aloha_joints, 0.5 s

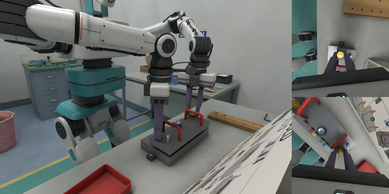R joints 96 33 -102 93 -85 81 -150, 488 -150 82, 0 0 -100, 48 -88 0, 27. L joints 108 8 -125 73 119 -67 146, 530 53 81, 0 -1 -100, 100 6 0, 26. Torso joints 316. Base. Camera 699 -529 344, -53 78 -32, 82 57 1
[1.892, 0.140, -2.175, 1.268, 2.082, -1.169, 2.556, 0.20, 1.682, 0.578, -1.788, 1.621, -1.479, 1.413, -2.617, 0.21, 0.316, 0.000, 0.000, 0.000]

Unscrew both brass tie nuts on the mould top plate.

[1.886, 0.138, -2.163, 1.259, 2.074, -1.188, 2.466, 0.31, 1.695, 0.577, -1.801, 1.623, -1.471, 1.403, -2.526, 0.32, 0.315, 0.000, 0.000, 0.000]
